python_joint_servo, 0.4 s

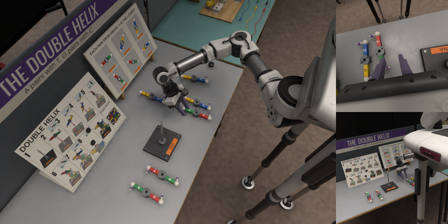R joints 52 90 -102 103 -68 100 -133, 617 -19 835, -54 -3 -84, -5 100 0, 36. Torso joints 624. Base. Camera 386 610 1803, 26 -50 -83, -89 -45 0
arm.servo_j([0.911, 1.578, -1.784, 1.795, -1.191, 1.753, -2.315])
arm.gripper.move(0.036)
torso.move(0.624)
base.move(0.000, 0.000, 0.000)

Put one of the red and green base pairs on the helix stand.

arm.servo_j([1.005, 1.589, -1.789, 1.814, -1.203, 1.769, -2.378])
